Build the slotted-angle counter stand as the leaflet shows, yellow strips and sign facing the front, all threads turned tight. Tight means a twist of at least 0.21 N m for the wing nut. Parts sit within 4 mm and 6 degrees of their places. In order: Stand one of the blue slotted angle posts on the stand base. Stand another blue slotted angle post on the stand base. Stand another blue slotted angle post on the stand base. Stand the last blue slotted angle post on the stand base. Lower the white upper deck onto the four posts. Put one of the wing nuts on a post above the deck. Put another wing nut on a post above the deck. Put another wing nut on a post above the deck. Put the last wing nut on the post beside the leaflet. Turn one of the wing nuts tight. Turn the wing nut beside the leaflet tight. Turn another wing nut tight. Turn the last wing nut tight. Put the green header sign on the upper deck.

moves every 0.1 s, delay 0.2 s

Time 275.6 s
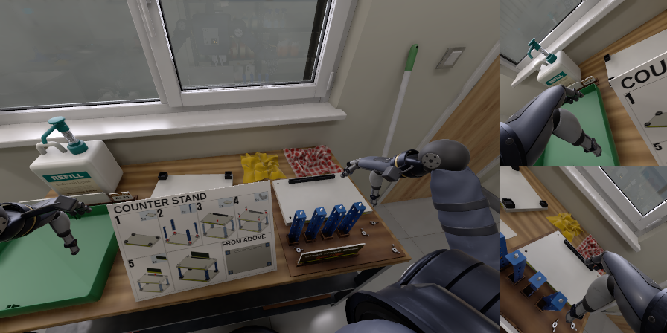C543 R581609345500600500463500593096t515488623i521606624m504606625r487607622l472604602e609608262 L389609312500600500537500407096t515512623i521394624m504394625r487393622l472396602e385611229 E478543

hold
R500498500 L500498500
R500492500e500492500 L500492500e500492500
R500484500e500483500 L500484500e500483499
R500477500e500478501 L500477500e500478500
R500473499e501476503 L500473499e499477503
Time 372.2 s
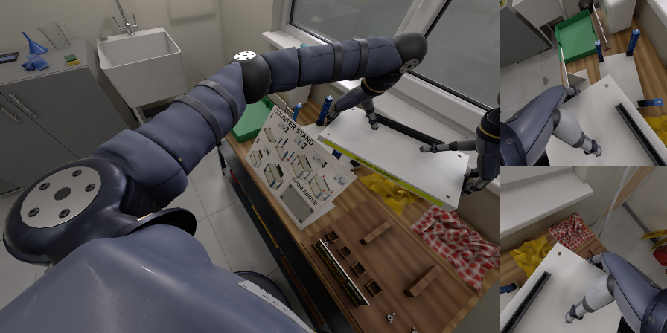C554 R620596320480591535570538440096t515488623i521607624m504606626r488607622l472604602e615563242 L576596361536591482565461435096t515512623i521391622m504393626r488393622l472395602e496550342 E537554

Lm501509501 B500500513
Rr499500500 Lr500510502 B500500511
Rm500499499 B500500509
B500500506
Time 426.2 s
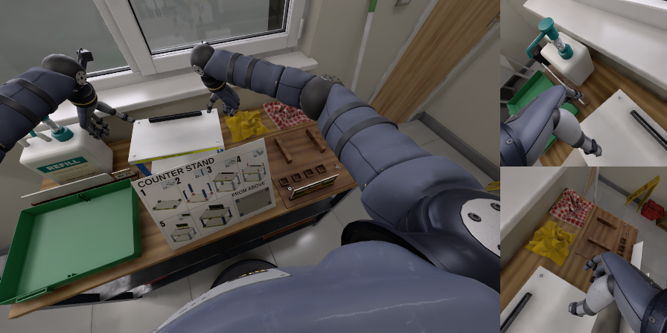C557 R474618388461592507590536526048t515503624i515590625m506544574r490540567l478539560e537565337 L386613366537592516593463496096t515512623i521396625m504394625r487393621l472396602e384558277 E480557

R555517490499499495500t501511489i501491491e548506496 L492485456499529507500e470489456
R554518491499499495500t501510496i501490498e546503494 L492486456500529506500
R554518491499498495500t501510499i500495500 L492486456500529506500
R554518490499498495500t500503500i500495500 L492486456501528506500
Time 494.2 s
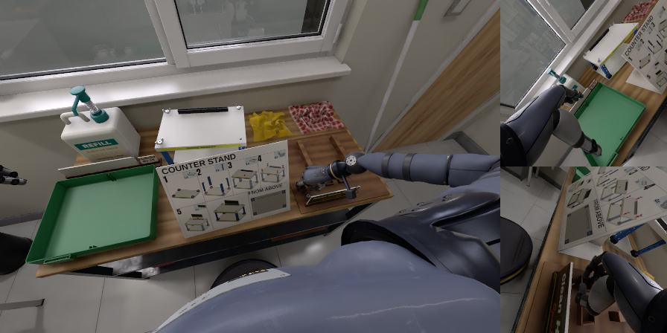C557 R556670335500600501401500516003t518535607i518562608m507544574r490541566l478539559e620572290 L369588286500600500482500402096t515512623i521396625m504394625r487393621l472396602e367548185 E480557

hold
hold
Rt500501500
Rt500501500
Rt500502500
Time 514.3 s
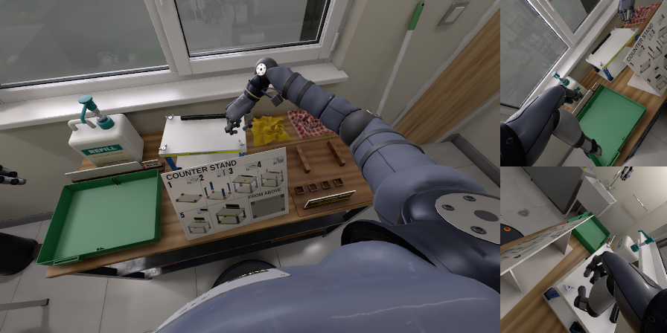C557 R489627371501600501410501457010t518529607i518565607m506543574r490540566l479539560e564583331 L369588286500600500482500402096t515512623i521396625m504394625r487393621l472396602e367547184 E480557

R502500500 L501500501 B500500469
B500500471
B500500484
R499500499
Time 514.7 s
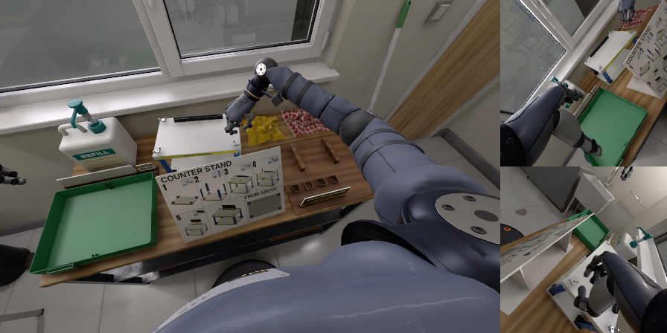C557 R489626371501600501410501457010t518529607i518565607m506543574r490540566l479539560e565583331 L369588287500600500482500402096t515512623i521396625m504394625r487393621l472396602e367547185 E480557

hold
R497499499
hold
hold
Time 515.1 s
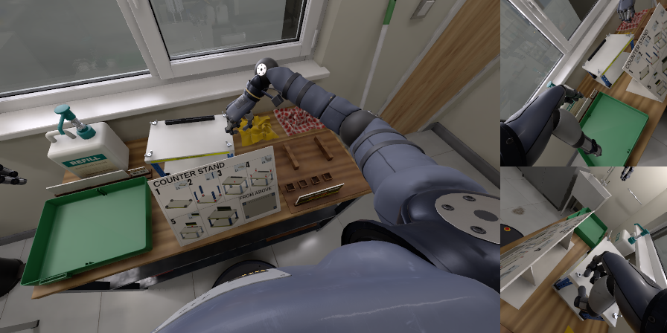C557 R489627371501600501410501457010t518529607i518565607m506543574r490540566l479539560e565583330 L369588287500600500482500402096t515512623i521396625m504394625r487393621l472396602e367547185 E480557

hold
hold
L499500499
hold
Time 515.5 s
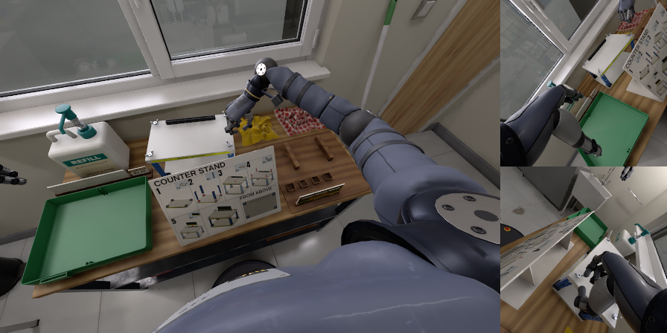C557 R488627371501600501410501457010t518529607i518565607m506543574r490540566l479539560e564583330 L369588287500600500482500402096t515512623i521396625m504394625r487393621l472396602e367547184 E480557

L500500500
hold
hold
hold
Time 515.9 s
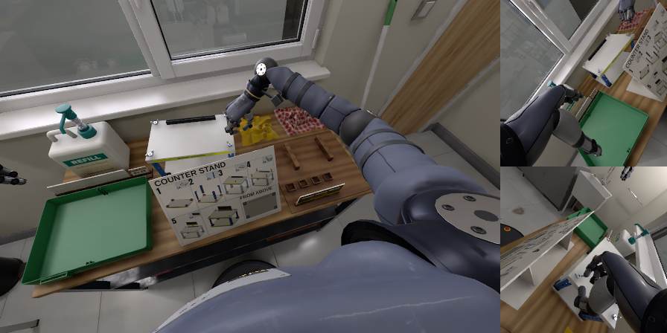C557 R489626371501600501410501457010t518529607i518565607m506543574r490540566l479539560e565583331 L369588287500600500482500402096t515512623i521396625m504394625r487393621l472396602e367547185 E480557

hold
hold
Lm500502500
Li498499499m500519499r500510502l500502501
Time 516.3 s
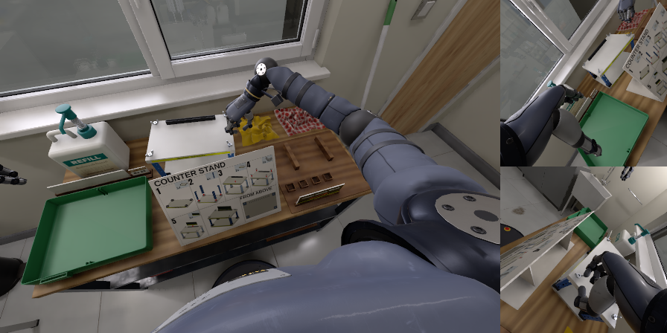C557 R489626371501600501410501457010t518529607i518565607m506543574r490540566l479539560e564583331 L369588287500600500482500402096t515512623i521396625m504394625r487393621l472396602e367547185 E480557

Li496499499m500544485r500538496l502524507
Li495498499m502556462r502563470l505554496
Lm502543456r502553450l507562469
Lm502520467r502528450l505540452
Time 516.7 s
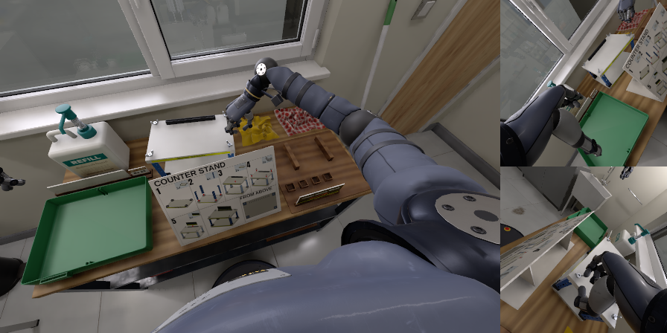C557 R489627371501600501410501457010t518529607i518565607m506543574r490540566l479539560e564583331 L369588287500600500482500402080t515512623i517398625m504437611r487432617l474421609e367547185 E480557

Lr501506471
Lm500502493l500500485
Lm500500496
L500500501r500500499l500500498
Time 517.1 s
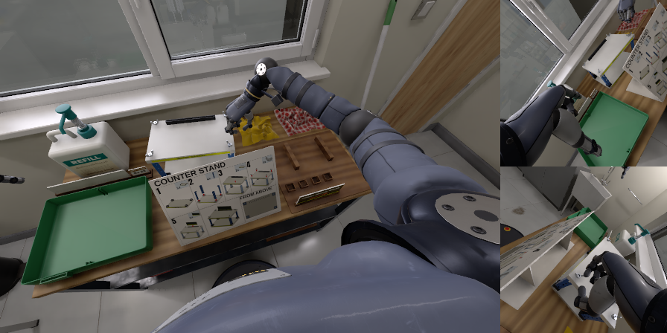C557 R489626371501600501410501457010t518529607i518565607m506543574r490540566l479539560e564583331 L369588287500600500482500402072t515512623i516394624m506457578r490460568l479461562e367547185 E480557

L500501504
L500502509498499501500
L499504516497497501500
L500506524497496501500
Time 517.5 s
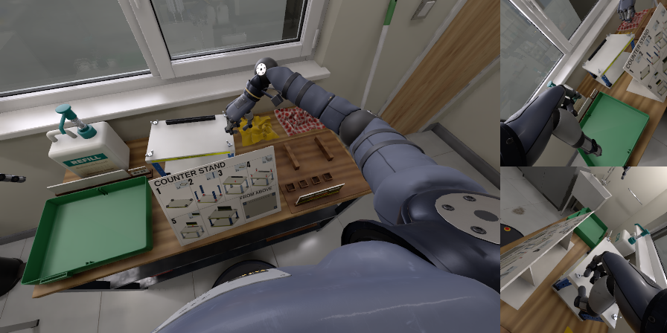C557 R489626371501600501410501457010t518529607i518565607m506543574r490540566l479539560e564583331 L369588288499600499482499402072t515512623i516394624m506457575r490460566l478461560e366548187 E480557

L501507531497496502500
L503508537497495502500
L506509542497494502500
L511510546498493502500
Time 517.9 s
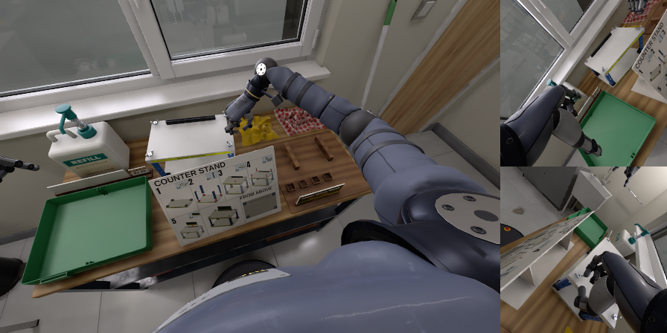C557 R489626371501600501410501457010t518529607i518565607m506543574r490540566l479539560e564583331 L369591299498600495487495401072t515512623i516394624m506457575r490460566l478461560e362549196 E480557

L515510550499492503500
L519511553500491502500e500514557
L524511553501490501500e504516556
L528512552502490501500e509517556
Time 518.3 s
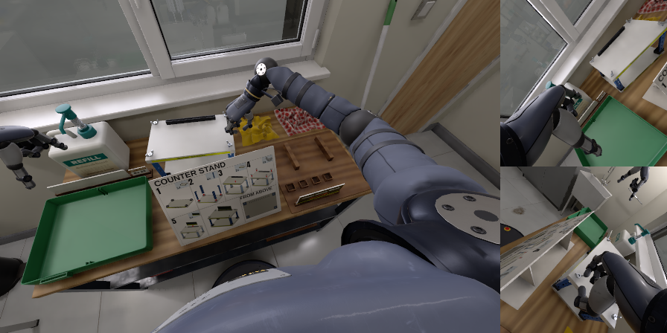C557 R489626371501600501410501457010t518529607i518565607m506543574r490540566l479539560e565583331 L375596322496600491500491400072t515512623i516394624m506457575r490460566l478461560e359553224 E480557

L531510550503491501500e513517553
L533509545504491500500e516516549
L533508540504491499500e517515542
L531507534504492499500e517514535
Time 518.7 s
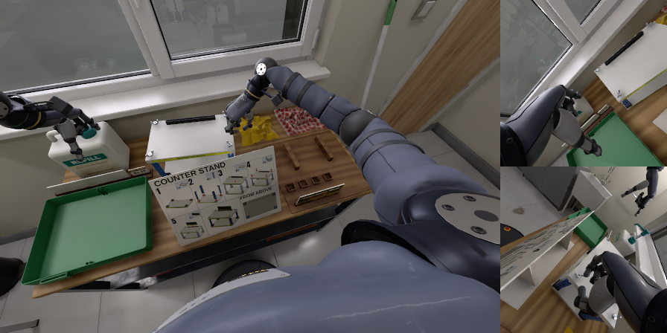C557 R489626371501600501410501457010t518529607i518565607m506543574r490540566l479539560e565582330 L386600341497600493513494401072t515512623i516394624m506457575r490460566l478461560e363559242 E480557

L528505528504494499500e517512531
L523504522504495499500e514509523
L518503515503496499500e511508516
L511502509
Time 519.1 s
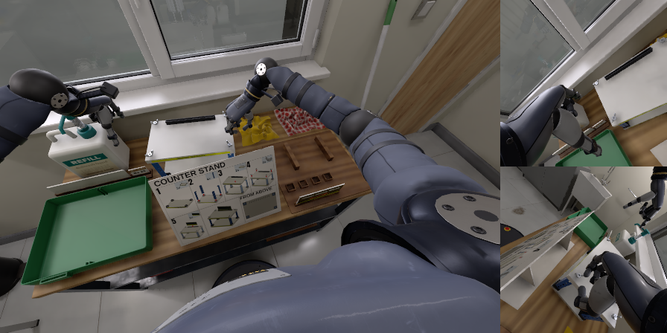C557 R489627371501600501410501457010t518529607i518565607m506543574r490540566l479539560e564582330 L399603355499600498523498403072t515512623i516394624m506457575r490460566l478461560e370564258 E480557

L505500503501499500500
hold
hold
hold
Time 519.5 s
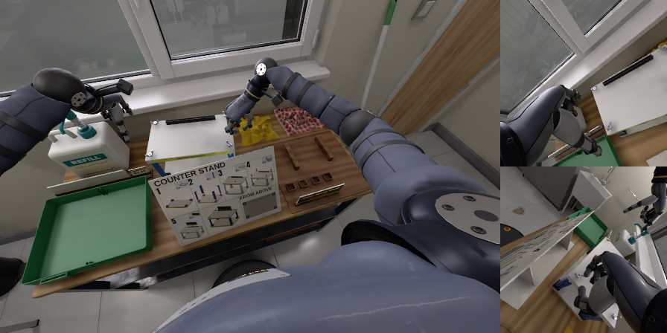C557 R489627371501600501410501457010t518529607i518565607m506543574r490540566l479539560e564583330 L403603358500600500526500404072t515512623i516394624m506457575r490460566l478461560e374567263 E480557

L500500500
Rt500498503i499503505
Rt500490512i497513514
Rt500475517i497529517
Rt499465513i499532511
Rt499470505i501526502
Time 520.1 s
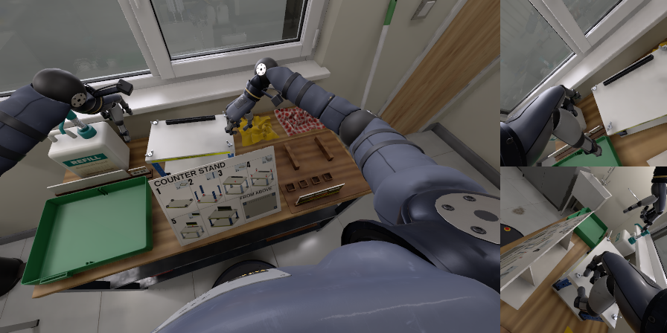C557 R489627371501600501410501457019t518524614i516573618m506544574r490540566l479539560e564583330 L403604358500600500526500404072t515512623i516394624m506457575r490460566l478461560e374567262 E480557

Rt498481500i501514499
Rt498492499
hold
Rt500506501i500497501 L500500500t500494502i500503501
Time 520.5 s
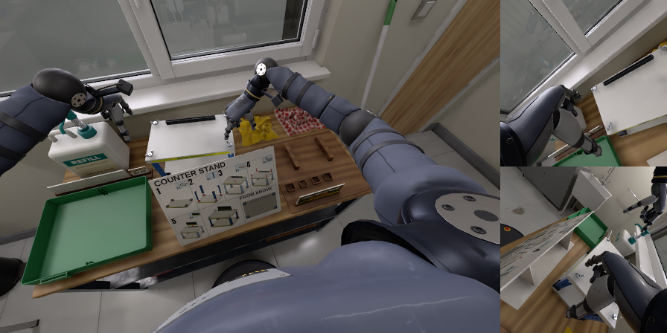C557 R489627371501600501410501457068t516491624i515604624m506544574r490540566l479539560e564583331 L403604358500600500526500404072t515512623i516394624m506457575r490460566l478461560e374567263 E480557

R495501499t500511501i500490501 L500505500t500484502i500511502
R489502497t500513501i500488501 L500512500t500484501
R483503496500501500500t500513500i500488500 L500524500i500513501
R478504495500502501500t500512500i500489500 L499536500t499492499i499511500
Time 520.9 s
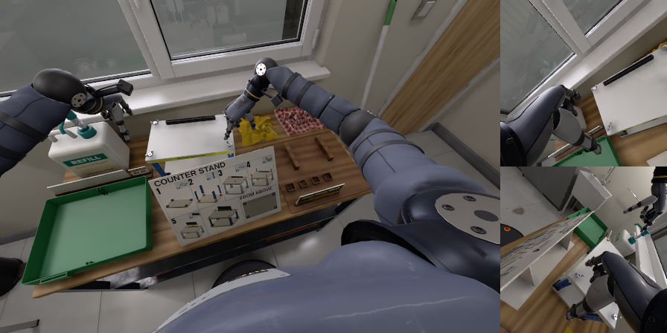C557 R488627371501600501410501457064t515494624i515601625m506544574r490540566l479539560e564583331 L403604358500600500526500404065t515507625i516398625m506457575r490460566l478461560e374567263 E480557

R478504495t500513500i500488500 L499542500t499487500i499511500
R483503496t500514500i500487500 L500543499t500485500i500510499
R491501498t500512500i500488500 L501534499t500487500i500510500e503511498
Rt500510500i500488500 L500522500500500500500t500490500i500512500
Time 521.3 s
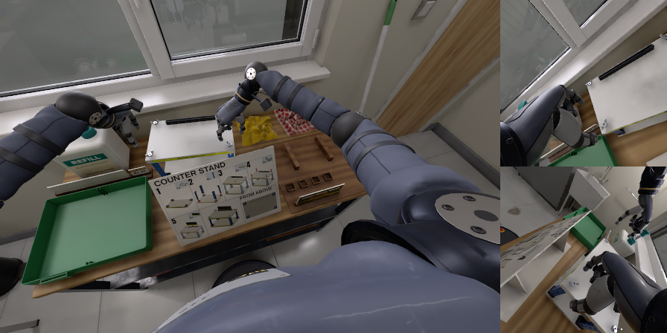C557 R479629369500600500409500458037t515511624i515583625m506544574r490540566l479539560e557584331 L403620358500600500526500404038t514488624i515415626m506457575r490460566l478461560e376575261 E480557

Rt500508500i500488500 L500510500t500492500i500512500
Rt500508500i500488500 Lt500492500i500512500
R500500500t500509500i500495500 Lt500496500i500507500
Rt500503500i500496500 Lt501488497i501514497m500500498r500499499l501500498
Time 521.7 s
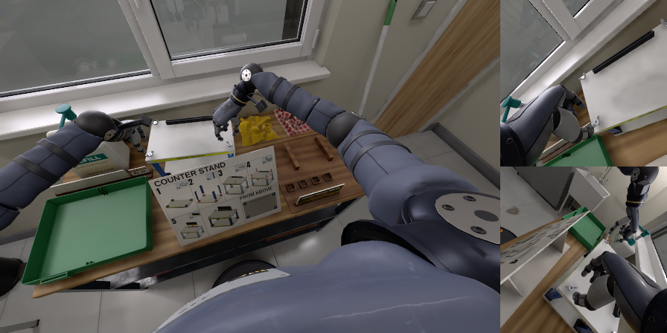C557 R477629369500600501409500458018t515523625i515569626m506544574r490540566l479539560e557584331 L403629358500600500526500403018t515476625i515429626m506457575r490460566l478461560e376577261 E480557

Rt500504500 Lt500496500i500505500m500500499r500499500l501500500
Rt500502499i500495499 Lt501491497i501510497r500500499l500500499
Rt500502500i500499500 Lt500503501i500497501m500500501r500500501l500500501
L500502500t501494498i501507498m500499500r500500499l500500499
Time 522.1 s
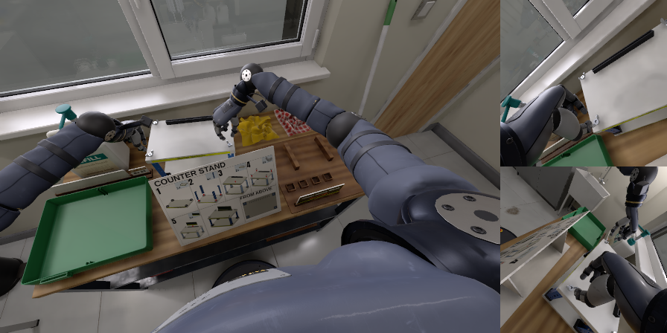C557 R477629369500600501409500458010t515529625i516564626m506544574r490540566l479539560e557584331 L403629358500600500526500404004t515467623i516440624m506457573r490460565l479461559e376577261 E480557

L500507499500499500500t502485495i503516494m500500497r500500497l501499498
L500513499t500500501i499500500m500500501r500500501l501500500
L500518499500499500500t499507503i498491503m500500501r500500501l500500501
L500518500r500500502
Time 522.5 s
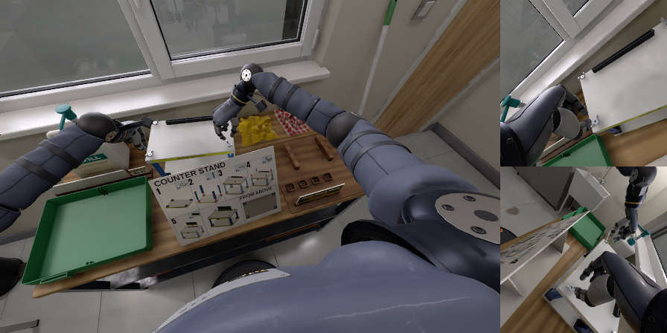C557 R477629369500600501409500458007t515531625i516562626m506544574r490540566l479539560e557584331 L403631358500600500527500404000t516460621i518449622m506456572r490460564l479461558e376578261 E480557

L500514500
L501509500500509502500
L503506500499529507500
L502502499500543510500
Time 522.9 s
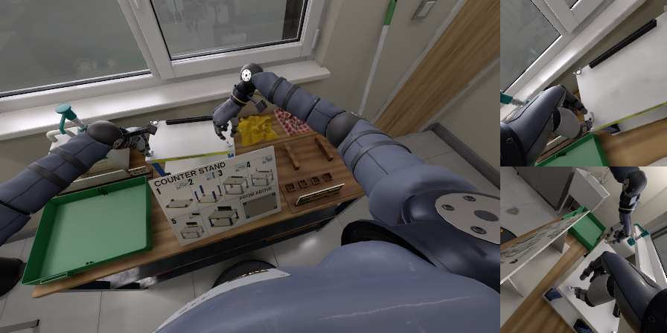C557 R477629369500600501409500458007t515531625i516562626m506544574r490540566l479539560e557584331 L403637358500600500526500404006t515468625i515439626m506456574r490460566l478461560e377581260 E480557

L501500499501545510500e491482498
L500500499502542508500
L500500499503539506500
L500499498504537504500t498500499
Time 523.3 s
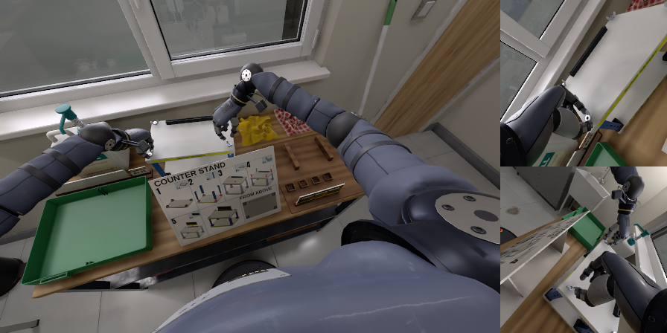C557 R477629369500600501409500458007t515531625i516562626m506544574r490540566l479539560e557584331 L404638358487599504468500405007t516469625i515438626m506456574r490460566l478461560e375575260 E480557

L499499498504537504500
L499500498503538503500t497500499
L499500499502540501500i500500499
L500499499501536500500
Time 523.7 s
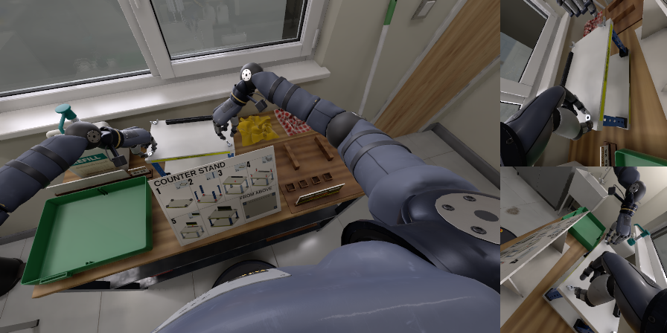C557 R477629369500600501409500458007t515531625i516562626m506544574r490540566l479539560e557584331 L403638358485598515428500431007t517469624i515437626m506456574r490460566l478461560e375575260 E480557

R500504500499502500500 L501498500500509500500t497500500
R500507500499504500500 L501497501499479500500t498500500i500501500
R500509499500504500500 L500497500498464499500t500494499i501506499m500500499r500500499l501500499
R500510498500503500500 L501495500498462497500t502488497i502511497m500500497r500500497l501500497
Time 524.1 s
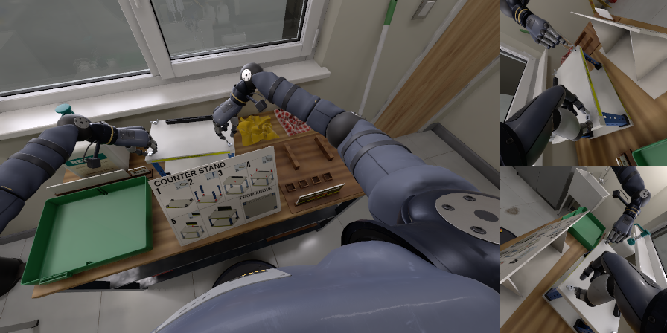C557 R477630369500600500408500460007t515531625i516562626m506544574r490540566l479539560e557585330 L403638357490597521409499459007t515469624i515438625m506456574r490460566l478461560e377577262 E480557

R500512499500503500500 L501495501497462496500t502484495i502515495e495499492
R500513501500503500500 L501494503497462495500t500504501i499495501m500500501r500500501l500500501e501511494
R500512501500502500500 L500494503497457493500m500500502l500500502e509527494
R500510500 L499493502497452491500e517539496
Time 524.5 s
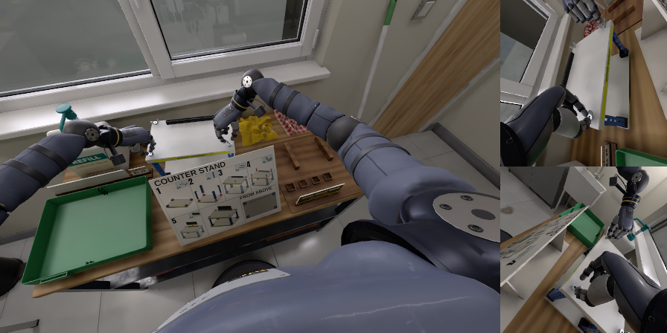C557 R477634369500600500407500464007t515531625i516562626m506544574r490540566l479539560e558587330 L403637358485598512438500421000t516460622i517447622m506456572r490460563l479461557e375575260 E480557

R500505499 L497495500499448489500i499496501e519535499
L496498499501445488500
L497500499503443488500
L498501498505442488500
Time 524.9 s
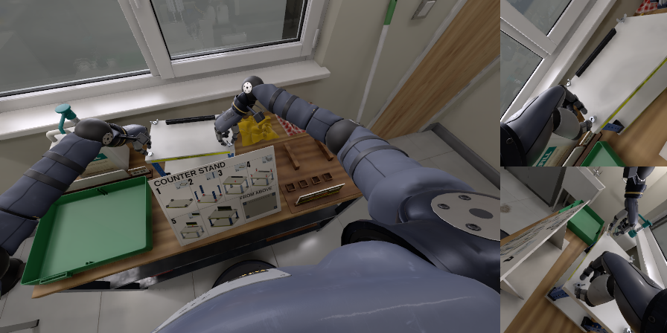C557 R477638369500600500406500466007t515531625i516562626m506544574r490540566l479539560e557588329 L403634358497600500512501401006t515468624i515439625m506456574r490460566l479461559e382591258 E480557

L499501497508441490500
L500501497508441494500e531517519
L502502497507441496500e534508528
L503501498506441499500
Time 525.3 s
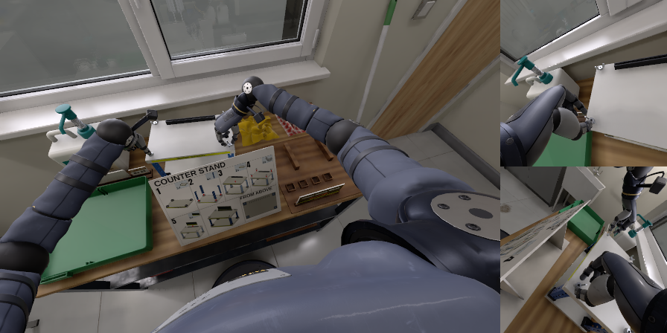C557 R477638369500600500406500466007t515531625i516562626m506544574r490540566l479539560e557588329 L403634358509599511576500435006t515468624i515438625m506456574r490460566l479461559e389598260 E480557

L504503498503442500500
L504507499500445500500e549490542
R500501500500506500500 L504509500498461500500e539488532
R500502501500525500500 L501509499498500501500
